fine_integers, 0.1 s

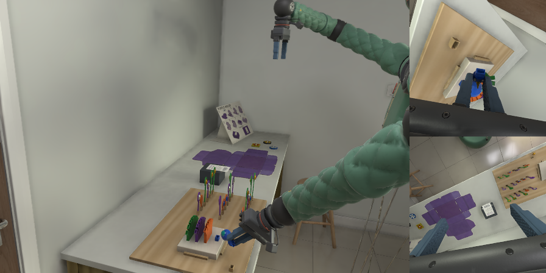R 633 -107 663, 0 0 -100, 0 100 0, 110. L 535 545 115, 73 5 -68, 58 47 66, 19. Camera 198 1366 688, 46 -84 -26, -87 -49 3
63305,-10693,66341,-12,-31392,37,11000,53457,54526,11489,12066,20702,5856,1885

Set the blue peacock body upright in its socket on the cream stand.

63289,-10722,66346,-12,-31405,13,11000,54903,54046,13646,15682,18513,7863,0
